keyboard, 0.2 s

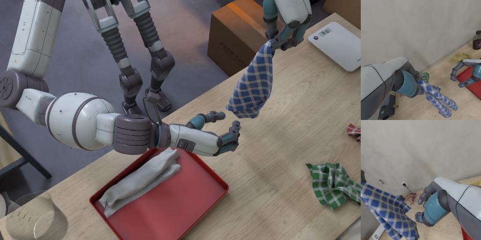R 119 711 404, 66 38 65, 70 0 -71, 24, tips 22 36 153, 30 80 155, 6 80 154. L 214 534 515, -1 100 -1, -59 0 81, 0, tips 18 -53 153, 31 -63 155, 6 -64 156. Base. Camera 1790, 0 87 50, 100 0 0

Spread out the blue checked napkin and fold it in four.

R> d21 r4 s1 i1 q4
